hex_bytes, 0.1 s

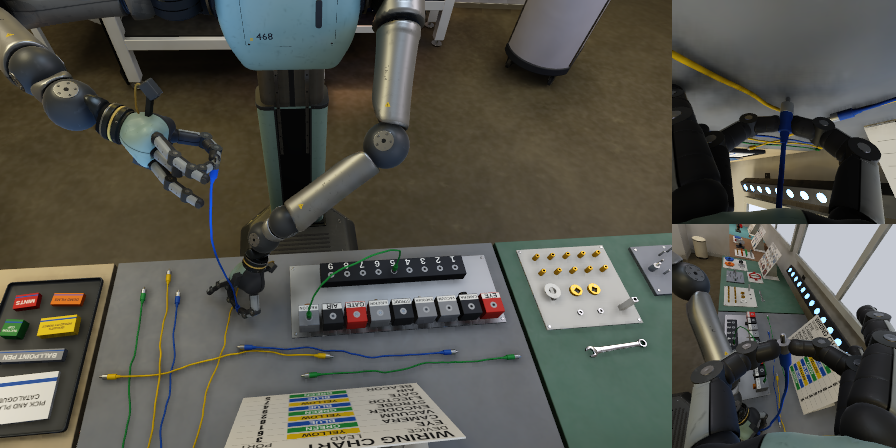R -166 501 450, 93 26 -24, -15 -33 -93, 6, tips 0 -12 129, 23 78 145, 0 12 130, -23 78 145. L -207 1024 415, -34 82 -46, 71 -10 -69, 7, tips 0 15 129, 23 -97 134, 0 -10 130, -23 -88 140. Base. Camera 1049, 4 83 56, 100 -5 0

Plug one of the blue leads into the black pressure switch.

8208157F18088147FEFFF8008008008008008008008008008008008007D58097CC813802808FFF80080080080080F80880080080080081A80F800800800
